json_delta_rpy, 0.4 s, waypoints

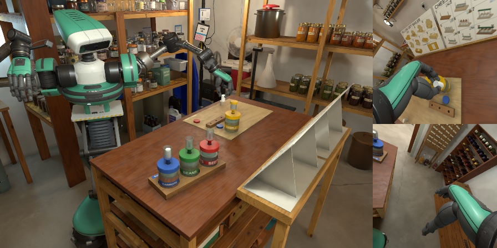R 376 -211 357, 0 0 -100, 100 0 0, 96, tips 15 -12 123, 21 106 124, 4 106 125, -13 107 122, -28 104 102. L 345 642 246, -1 0 -100, -45 -89 0, 13, tips 15 -33 124, 24 -59 126, 6 -62 125, -11 -43 56, -22 -42 51. Base. Camera 1440 76 686, -85 28 -45, 31 95 0

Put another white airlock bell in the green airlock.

{"right": {"position": {"x": 0.1, "y": -0.1, "z": -0.1}}, "left": {"position": {"x": 114.6, "y": -98.5, "z": 4.7}, "rotation": {"roll": 0.1, "pitch": -0.5, "yaw": -4.8}, "grip": 0.00, "thumb": {"thumb_x": 1.6, "thumb_y": -10.5, "thumb_z": -3.0}, "index": {"index_x": -0.5, "index_y": 6.1, "index_z": -1.9}, "middle": {"middle_x": -0.4, "middle_y": 3.8, "middle_z": -2.0}, "ring": {"ring_x": -0.2, "ring_y": -0.3, "ring_z": -0.4}, "little": {"little_x": 0.8, "little_y": 0.9, "little_z": 0.8}}, "base": {"forward": 0.1, "left": 0.0, "turn_left": 0.0}}
